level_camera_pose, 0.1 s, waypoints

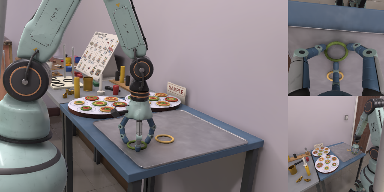R -2 400 884, -1 100 0, -9 0 100, 63, tips 0 -38 146, 35 20 147, -35 20 146. Base. Camera 419, 1 26 96, 100 -5 0
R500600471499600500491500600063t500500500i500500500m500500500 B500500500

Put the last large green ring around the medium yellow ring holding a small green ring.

R500600471499600500490500600048t500503499i496497499m504497499
